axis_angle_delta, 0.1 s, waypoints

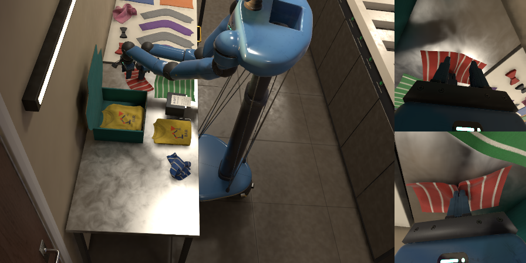R 576 -125 28, 13 12 -98, -68 73 -1, 2. L 645 -61 93, 11 -11 -99, 70 -69 16, 46. Base. Camera 53 1448 1653, 4 -62 -79, -96 -23 13

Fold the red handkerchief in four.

right position: -0.1 -0.1 0.5; rotation: 0.66 -0.75 0.00 6.2; gripper: 0.2
left position: -1.2 -0.9 -1.8; rotation: -0.47 -0.42 -0.77 2.6
base: 0.0 0.0 0.0
